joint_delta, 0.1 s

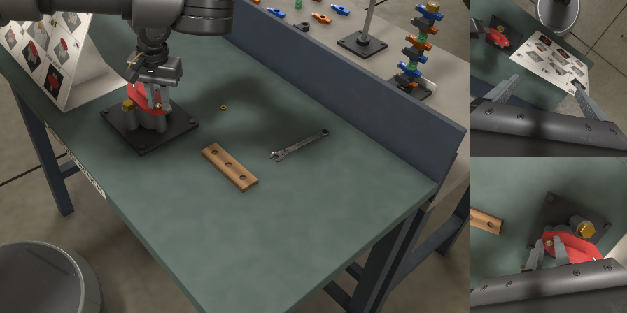R joints 80 57 -104 119 -73 -15 132, 400 -363 92, 0 0 -100, -31 95 0, 21. L joints 148 -7 -130 98 -33 51 -160, 457 -8 447, 0 0 -100, 0 100 0, 110. Torso joints 852. Base. Camera -260 -934 803, 61 34 -72, 50 -86 2

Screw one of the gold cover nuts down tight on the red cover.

R511499483500510502165500 B500500500
